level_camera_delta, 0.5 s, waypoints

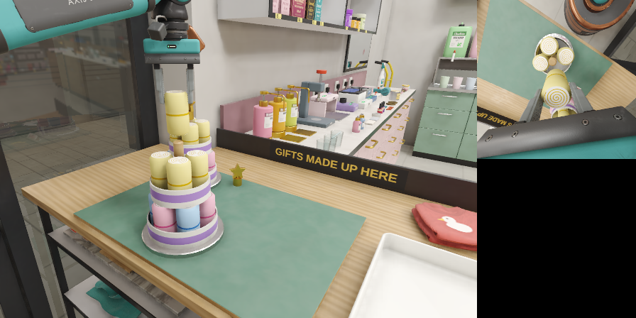R -137 111 652, 0 100 0, -99 0 -13, 50. Camera 446, 0 36 93, 100 -1 0

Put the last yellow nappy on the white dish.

R501578495501496501496
